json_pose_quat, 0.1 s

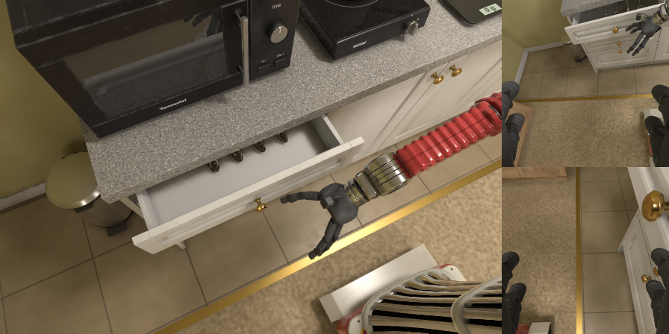R 359 -453 22, 72 -1 -70, -2 -100 0, 126, tips 18 -74 147, 18 74 147, -18 74 147, -18 -74 147. L 431 16 467, 27 -70 -66, -94 -5 -34, 126, tips 18 74 147, 18 -74 147, -18 -74 147, -18 74 147. Camera 548 -347 779, -17 -37 -92, -90 43 0
{"right": {"position": [0.359, -0.453, 0.022], "rotation": [0.005, 0.921, -0.007, 0.390], "gripper": 0.126, "thumb": [0.018, -0.074, 0.147], "index": [0.018, 0.074, 0.147], "middle": [-0.018, 0.074, 0.147], "ring": [-0.018, -0.074, 0.147]}, "left": {"position": [0.431, 0.016, 0.467], "rotation": [0.146, 0.612, -0.675, 0.385], "gripper": 0.126, "thumb": [0.018, 0.074, 0.147], "index": [0.018, -0.074, 0.147], "middle": [-0.018, -0.074, 0.147], "ring": [-0.018, 0.074, 0.147]}}

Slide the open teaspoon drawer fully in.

{"right": {"rotation": [0.005, 0.921, -0.008, 0.389]}}
